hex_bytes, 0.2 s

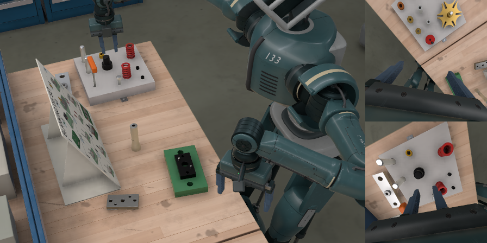R -292 1201 1720, 1 100 0, 98 -1 18, 32. L 114 1098 941, 0 100 2, -88 -1 48, 110. Base. Camera 1343, -2 67 74, 100 3 0

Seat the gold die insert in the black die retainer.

A23748894800800800B48800800800800800800000800800800
